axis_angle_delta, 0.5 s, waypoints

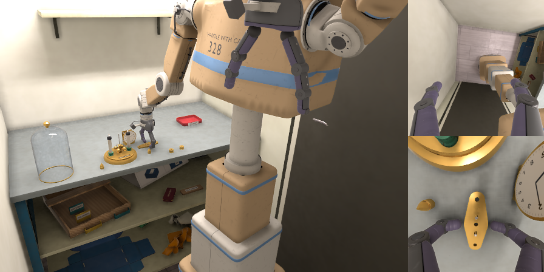R 22 -611 799, 0 0 -100, -6 -100 0, 48, tips 0 -33 130, 0 32 130. L 332 307 1368, 0 0 -100, 0 -100 0, 126, tips 0 75 146, 0 -74 147. Base. Camera 706 600 1507, -59 -68 -43, -76 64 4

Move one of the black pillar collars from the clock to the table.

right position: 0.0 0.0 5.0; gripper: 4.7; thumb: 0.0 0.1 0.0; index: 0.0 0.0 0.1
left position: 0.0 0.0 0.0; rotation: -0.52 -0.85 0.02 0.1
base: 0.0 -0.1 0.1
